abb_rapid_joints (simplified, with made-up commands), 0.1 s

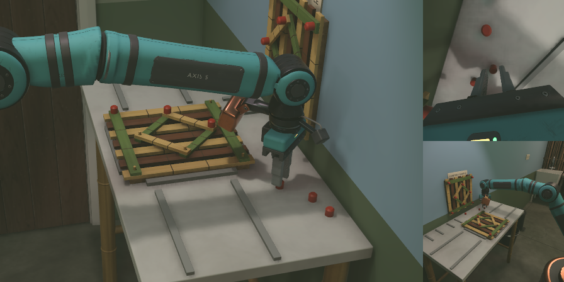R joints 23 35 66 0 78 -138, 918 -358 29, 0 0 -100, -91 -42 0, 26. Camera 56 -1249 853, 52 68 -52, 81 -58 4
MoveAbsJ [22.6,34.8,66.5,-0.1,78.0,-137.7], v10, fine, tool0;
g_MoveTo 26.5;

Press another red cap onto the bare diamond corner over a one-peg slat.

MoveAbsJ [22.7,35.1,67.2,-0.1,77.1,-137.8], v80, fine, tool0;
